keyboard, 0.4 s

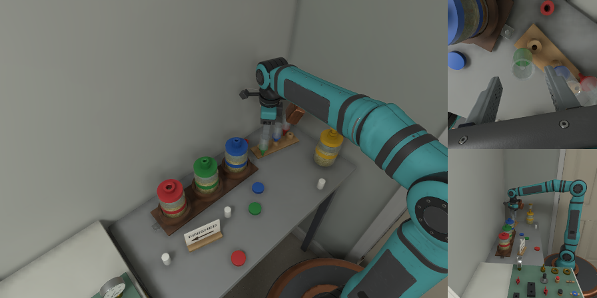R 135 671 713, -1 100 0, 11 0 99, 55. Camera 1595, -1 73 68, 100 2 0

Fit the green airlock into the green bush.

> d1 f6
